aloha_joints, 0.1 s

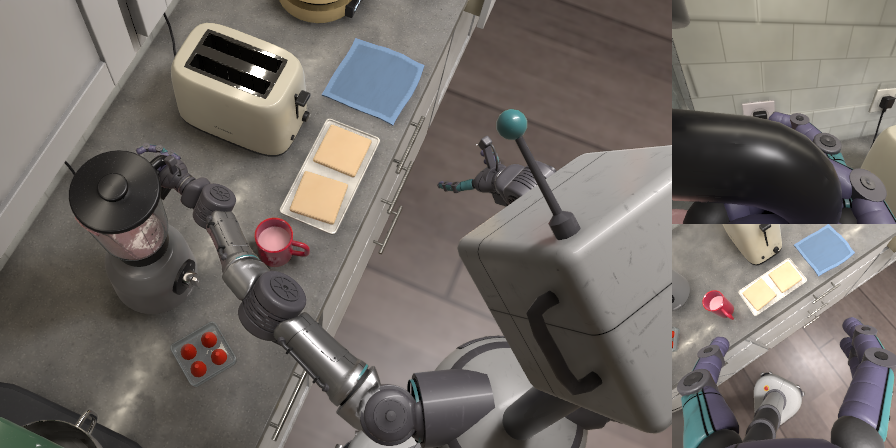R joints 169 0 37 90 -16 -40 104, 368 18 417, 59 32 -74, 47 -88 0, 78, tips 0 -45 96, 8 44 97, -8 44 97. L joints 103 45 38 38 8 33 31, 523 548 305, 71 71 4, 71 -70 -8, 0, tips 0 -4 90, 8 26 29, -8 26 26. Torso joints 456. Camera -180 317 1519, 40 -7 -92, -11 -99 3
[1.800, 0.785, 0.664, 0.659, 0.146, 0.572, 0.550, 0.00, 0.000, -0.004, 0.090, 0.008, 0.026, 0.029, -0.008, 0.026, 0.026, 2.944, -0.001, 0.639, 1.570, -0.279, -0.690, 1.812, 0.93, 0.000, -0.045, 0.096, 0.008, 0.044, 0.097, -0.008, 0.044, 0.097, 0.456]

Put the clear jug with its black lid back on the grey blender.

[1.780, 0.788, 0.680, 0.646, 0.092, 0.573, 0.625, 0.00, 0.000, -0.004, 0.089, 0.008, 0.009, 0.015, -0.008, 0.007, 0.014, 2.944, -0.002, 0.640, 1.569, -0.279, -0.690, 1.812, 0.93, 0.000, -0.045, 0.096, 0.008, 0.044, 0.097, -0.008, 0.044, 0.097, 0.456]
